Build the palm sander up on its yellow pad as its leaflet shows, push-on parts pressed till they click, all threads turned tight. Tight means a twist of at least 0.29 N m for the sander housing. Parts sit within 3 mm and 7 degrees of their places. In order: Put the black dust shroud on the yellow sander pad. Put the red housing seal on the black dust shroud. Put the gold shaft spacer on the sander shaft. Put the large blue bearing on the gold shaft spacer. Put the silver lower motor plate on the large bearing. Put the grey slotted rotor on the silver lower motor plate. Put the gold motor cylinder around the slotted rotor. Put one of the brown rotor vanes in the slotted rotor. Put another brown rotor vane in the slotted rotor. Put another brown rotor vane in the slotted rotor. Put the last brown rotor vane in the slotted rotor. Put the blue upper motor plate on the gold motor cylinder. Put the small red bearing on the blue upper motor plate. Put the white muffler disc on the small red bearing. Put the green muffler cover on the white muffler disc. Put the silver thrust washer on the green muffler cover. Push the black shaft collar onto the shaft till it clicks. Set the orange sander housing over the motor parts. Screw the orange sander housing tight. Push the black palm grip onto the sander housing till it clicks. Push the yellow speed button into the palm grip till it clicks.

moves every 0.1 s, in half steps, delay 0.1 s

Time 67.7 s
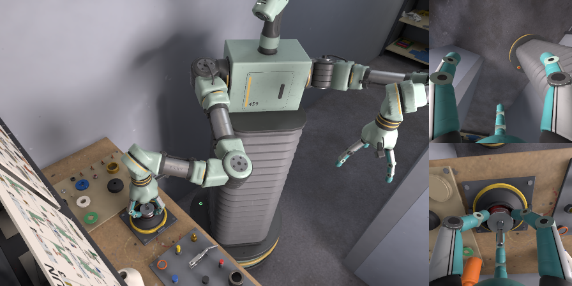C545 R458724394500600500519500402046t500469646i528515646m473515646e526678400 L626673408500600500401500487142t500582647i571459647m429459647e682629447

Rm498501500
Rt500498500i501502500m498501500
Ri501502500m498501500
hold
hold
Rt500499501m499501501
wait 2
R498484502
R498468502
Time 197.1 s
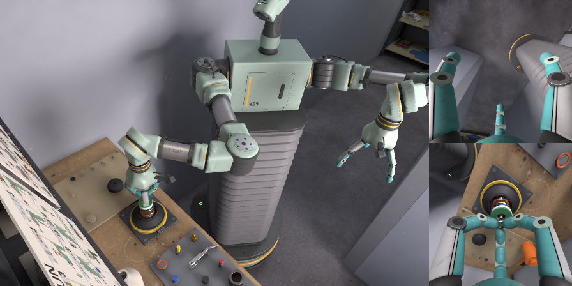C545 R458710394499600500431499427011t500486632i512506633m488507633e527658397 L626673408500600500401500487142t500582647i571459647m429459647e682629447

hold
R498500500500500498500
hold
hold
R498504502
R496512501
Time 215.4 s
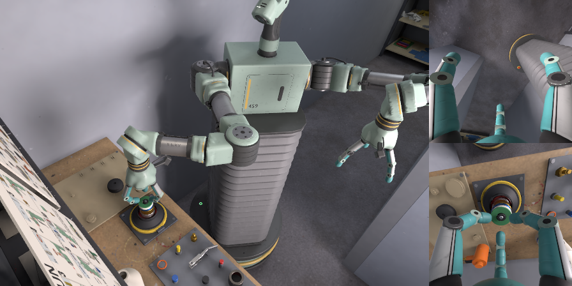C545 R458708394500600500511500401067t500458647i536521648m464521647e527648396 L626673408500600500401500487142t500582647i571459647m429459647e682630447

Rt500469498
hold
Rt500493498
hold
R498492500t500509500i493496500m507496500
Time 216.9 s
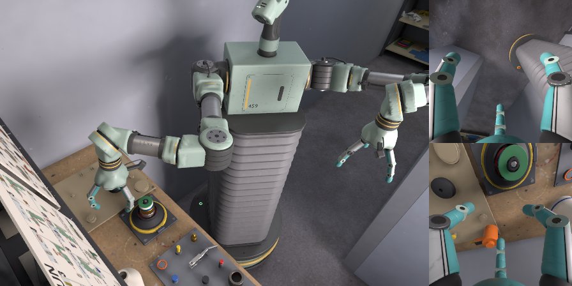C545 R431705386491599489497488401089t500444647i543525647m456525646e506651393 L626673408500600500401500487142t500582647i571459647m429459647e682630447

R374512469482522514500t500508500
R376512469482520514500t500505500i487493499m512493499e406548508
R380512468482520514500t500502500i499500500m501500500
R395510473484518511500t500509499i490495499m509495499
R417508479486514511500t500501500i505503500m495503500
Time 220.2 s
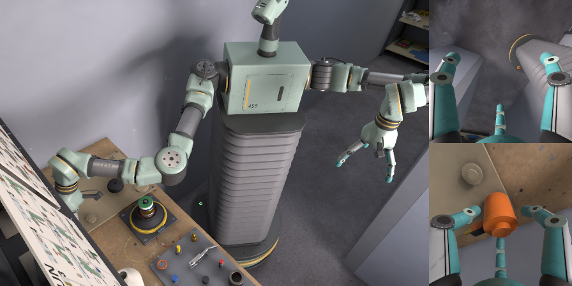C545 R398723377480596480481476405079t500452647i541524646m459524646e479672398 L626673408500600500401500487142t500582647i571459647m429459647e682630447

Rt500504500i497498500m504498500
Rt500512500i490494500m510494500
Rt500512500
Rt500512500i490494500m510494500
Rt500502500i498498500m502499500
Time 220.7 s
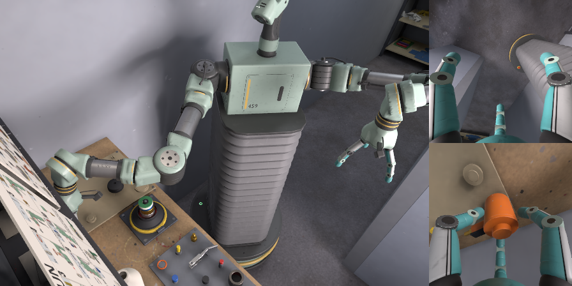C545 R398723377480596481481477404060t500462647i533519646m467519646e478672398 L626673408500600500401500487142t500582647i571459647m429459647e682630447

Rt500508497i490494497m509495497
Rt500516494i480488492m519489493
Rt500522492i473484488m526485489
hold
Ri475485489m524486490
hold
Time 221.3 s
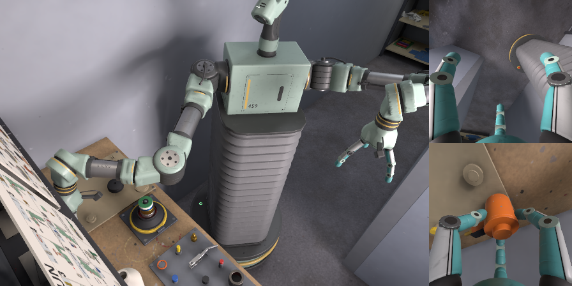C545 R398723377480596481481477404054t500465646i531518646m470517646e478672398 L626673408500600500401500487142t500582647i571459647m429459647e682630447

hold
R502482502498500502500
R505464503496500503500
R518434507493500505500
R535414514491498508500
R557410520493490507500
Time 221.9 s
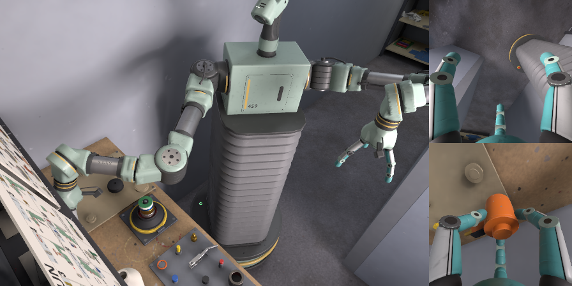C545 R400716377478595478482474405054t500465646i531518646m470517646e482667396 L625673408500600500401500487142t500582647i571459647m429459647e682630447

R576422526499480504500
R597438530502474500500
R615450535504470497500e597430485
R625456537504470497500e604432492
R630460540504468497500e610432499
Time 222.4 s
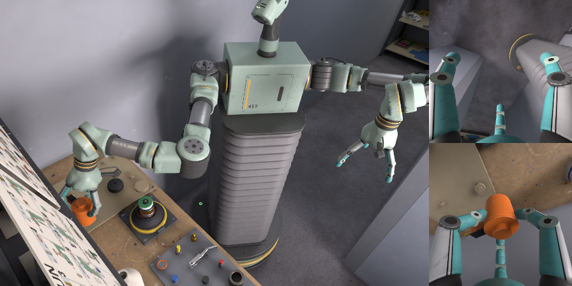C545 R419703383481595474498473404054t500465646i531518646m470517646e499654392 L626673408500600500401500487142t500582647i571459647m429459647e682630447

R632458542506468497500e611430507
R632462542506468497500
R632462542506468497500
R628462539506470497500
R613470535504472497500
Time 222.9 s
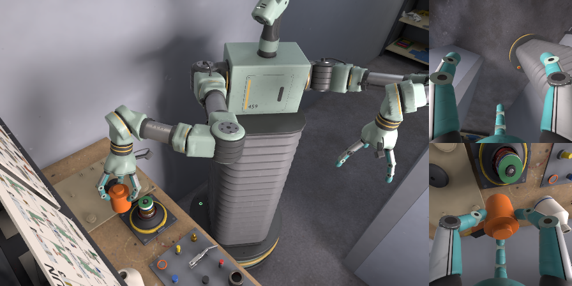C545 R446696391488596473519476405054t500465646i531518646m470517646e521641395 L626673408500600500401500487142t500582647i571459647m429459647e682630447

R591482529504478497500
R557502520
R529516511
R509518504
R501510504502498498500
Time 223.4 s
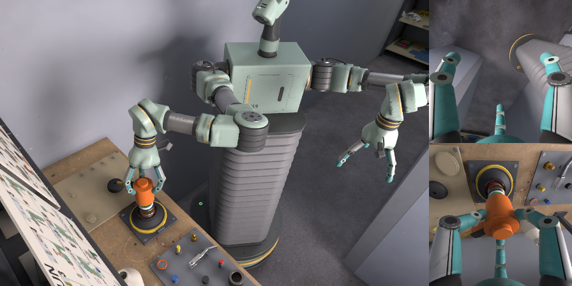C545 R458696394491596473528477407054t500465646i531518646m470517646e532639399 L626673408500600500401500487142t500582647i571459647m429459647e682630447

hold
hold
hold
hold
hold
R496498501
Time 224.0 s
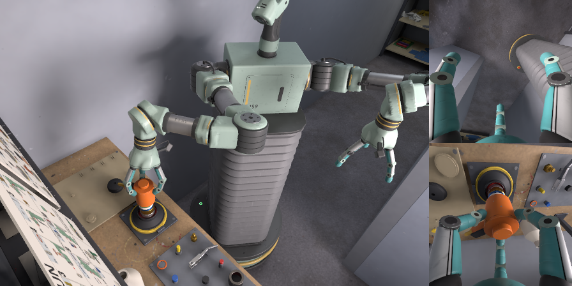C545 R458696394492596474528477407054t500465646i531518646m470517646e531638399 L626673408500600500401500487142t500582647i571459647m429459647e682630447

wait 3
R498498502
hold
hold
R498506502
R496514503
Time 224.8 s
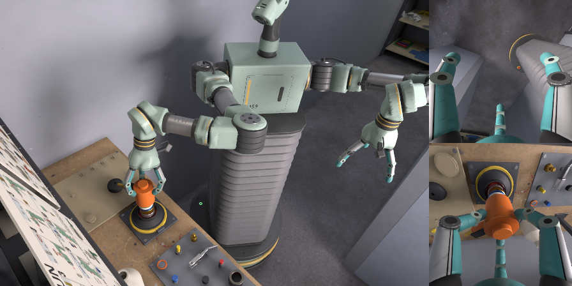C545 R458697394492596474528477407054t500465646i531518646m470517646e531639398 L626673408500600500401500487142t500582647i571459647m429459647e682630447

R497522505e499522496
R498524502498500500500e506524497
R499518504e502518498
Re504514499
hold
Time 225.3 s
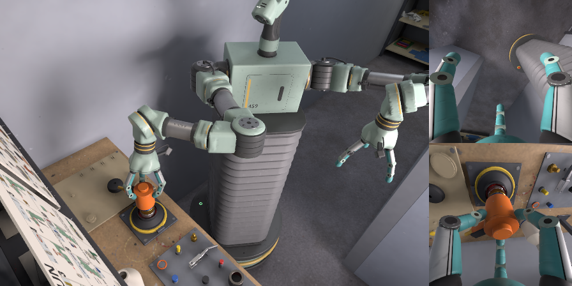C545 R458701394492596474528477407054t500465646i531518646m470517646e531642398 L626673408500600500401500487142t500582647i571459647m429459647e682629447

R498498502
hold
hold
R498510502
R498526502
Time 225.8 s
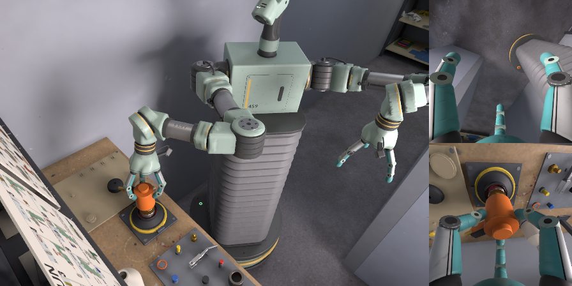C545 R457702394492596473528477407054t500465646i531518646m470517646e531643398 L626673408500600500401500487142t500582647i571459647m429459647e682630447

R498546502
R498556502
R498554502
R498540502
R498524502
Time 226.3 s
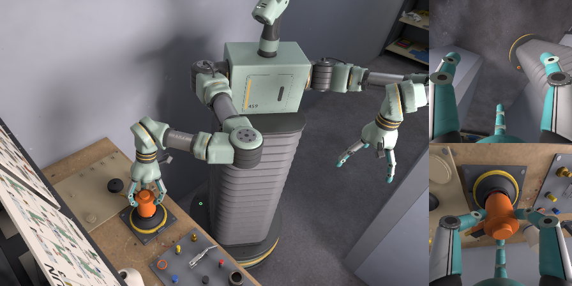C545 R457712394492596474528477407054t500465646i531518646m470517646e530653397 L626673408500600500401500487142t500582647i571459647m429459647e682630447

hold
Ri475484489m524487490
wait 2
Rt500510497i487491496m513493496
Rt500499500i499500500m500499500
Rt500498500i501501500m499501500
Rt500497500i502501500m498501500
Rt500497500i503501500m497502500
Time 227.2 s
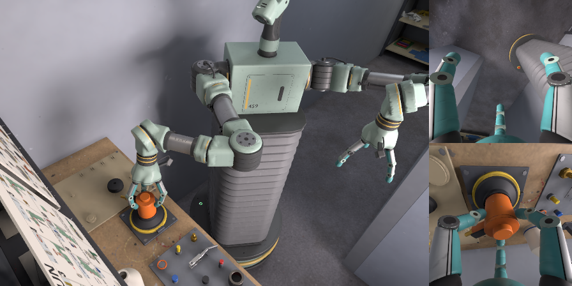C545 R458713394492596473528477407059t500463646i533519646m468519646e530654397 L626673408500600500401500487142t500582647i571459647m429459647e682630447

Rt500495500i504502500m495503500
Ri504502500
Rt500497501
Rm498501501
Rt500499501
R500492500504500499500
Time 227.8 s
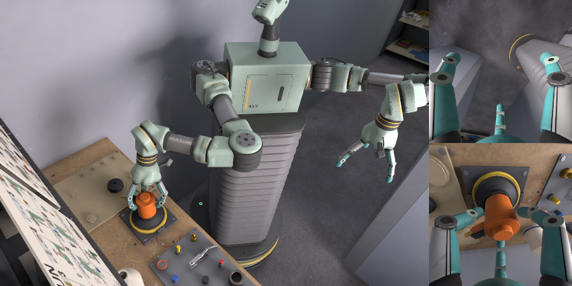C545 R457713394492596473528477407070t500458647i537521646m463522647e530654397 L626673408500600500401500487142t500582647i571459647m429459647e682630447

R500482500511500496500
R498472498519500494500
R498466498527502491500e489458498
R496466499533502490500i500500501
R495468497535502489500
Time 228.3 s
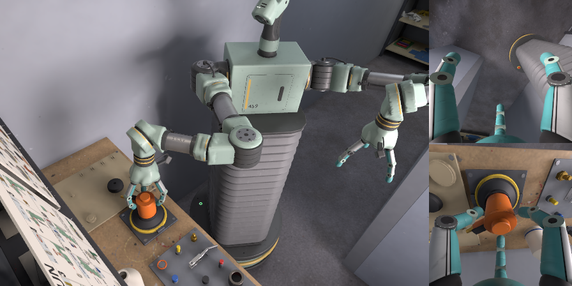C545 R458709394496599487527488404070t500457647i537521646m463522647e529648397 L626673408500600500401500487142t500582647i571459647m429459647e682630447

R496476499529478492500t500509500i493496501m507495500
R498484498518436497500t500512500i489494500m510494500
R498492502508396500500t500513500i489494500m511494500
R498496502502372502500t500502499i498499499m502499499
R498498502502364502500t500506498i492496498m508496498e493444507
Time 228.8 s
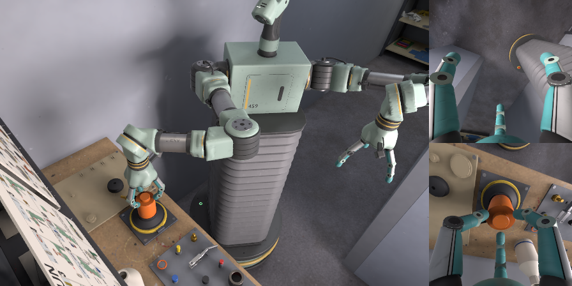C545 R458706394500600499567500426047t500469647i528516647m472516647e527640397 L626673408500600500401500487142t500582647i571459647m429459647e682630447

R498498502500362500500t500504500i497498500m503498500
R500498500500360500500t500504499i495497499m505497499
R498498502500360500500t500509497i489493496m511493496
R498498502500360502500t500501500i498499500m502498500
R498498502500360500500t500506498i492495497m508495497
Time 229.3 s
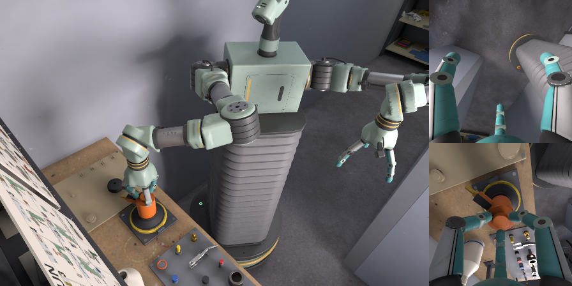C545 R458706394500600500599500514029t500477644i519511644m480511644e524628399 L626673408500600500401500487142t500582647i571459647m429459647e682630447

R498498502500360500500t500496502i505502502m496503502e480442514
R498498502500358500500i505502502m496503502
R498498502500358500500i507503503m494505503
R498498502500360500500t500498501i503502501m497502501
R498498502500360500500i500501500m499500500
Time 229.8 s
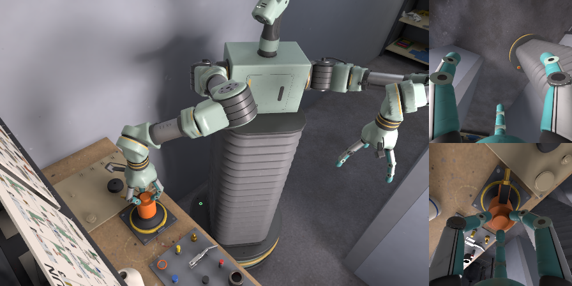C545 R457706394500600500543500590039t500474646i525514647m476514647e519616402 L626673408500600500401500487142t500582647i571459647m429459647e682630447

R500496500500360500500i499500500m501499500
R500496500498370500500
R500496502498392500500i499499500m501500500e467454521
R498500502498424500500
R498502502500456500500
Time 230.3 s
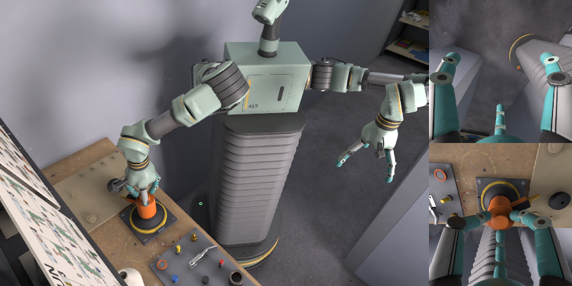C545 R458706394500600499461500592038t500473647i524514647m476514647e513605406 L626673408500600500401500487142t500582647i571459647m429459647e682630447

hold
hold
R500500502
hold
Rt500508500i492495500m508495500
Rt500512500i489494500m511494500
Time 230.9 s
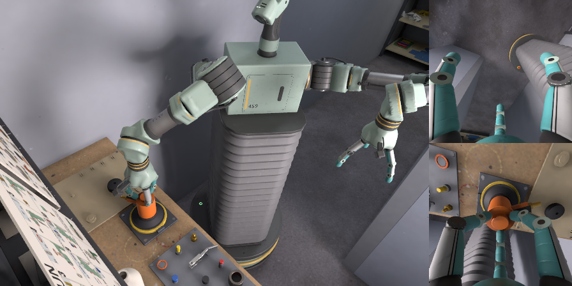C545 R458707394500600500453500588038t500473647i523513647m477514647e512605406 L626673408500600500401500487142t500582647i571459647m429459647e682630447

Rt500512500i489494500m510494500
Rt500503498i495497497m506496497
Rt500509494i488493492m513491491
Rt500515490i481489486m520487486
R498500502500526500500t500513493i484491490m516489490
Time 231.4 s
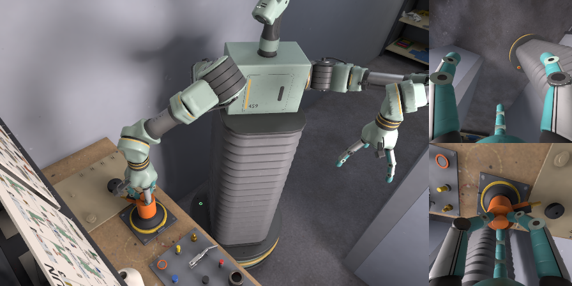C545 R458707394500600500453500588026t500479646i518510647m481511647e512605406 L626673408500600500401500487142t500582647i571459647m429459647e682630447

R498498502500568500500t500510496i488493494m513492493
R498498502498610500500t500510496
R498498502498634500500m512491494
R498498502500642500500t500511495m513490493
R498498500500646500500i486494493
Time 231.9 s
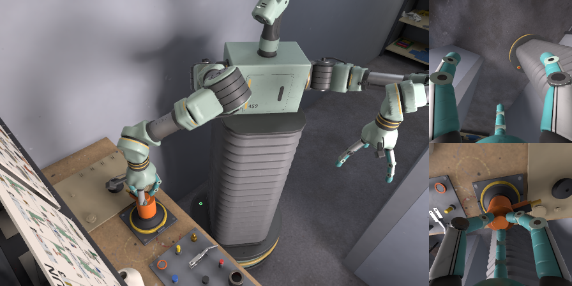C545 R458707394500600500510500599026t500478646i518509646m482511646e518613403 L626673408500600500401500487142t500582647i571459647m429459647e682630447

R498498500500646500500m512490493e531564480
R498498500500646500500m512489493
R498496502500646500500t500512495i485493492m514488492
R498496500500646500500t500514494i483491491m516487490
R498496500500646500500t500515493i482491490m517486489e522560488
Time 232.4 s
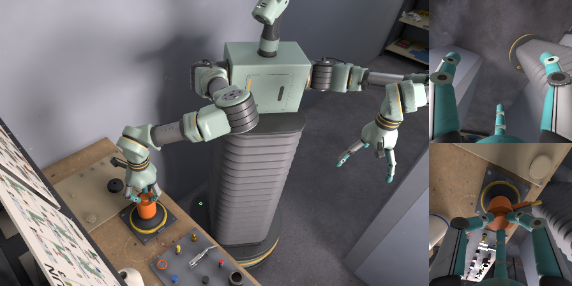C545 R458707394500600500590500543026t500479646i518510646m482511646e524626399 L626673408500600500401500487142t500582647i571459647m429459647e682630447

R498496500500646500500
R498496502498648500500
R498496502498648500500
R496496501500648500500
R496496501500646500500e505558493
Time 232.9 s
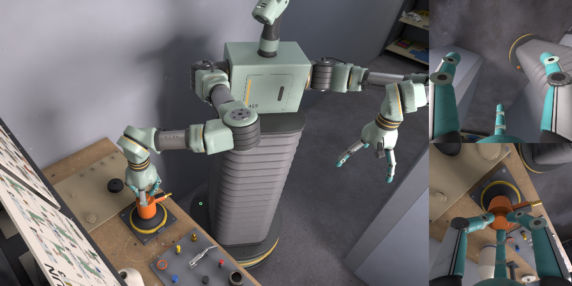C545 R458707394500600500583500444026t500479646i518510646m482511646e527639397 L626673408500600500401500487142t500582647i571459647m429459647e682630447

R496496501500646500500
R496496503498646500500
R496496503498646500500
R496496503498646500500m516485490
R496496503498648498500
